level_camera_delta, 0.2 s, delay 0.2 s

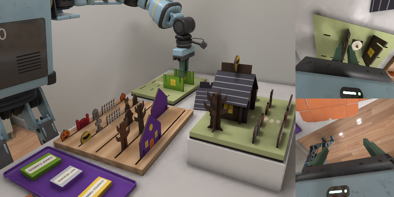R -647 178 352, 0 100 0, -67 0 -74, 110. L 142 371 1116, 0 100 0, -60 0 -80, 18. Base. Camera 1235, -2 40 92, 100 5 0

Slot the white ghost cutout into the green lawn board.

R500500500 L491453484500507500500 B500500500
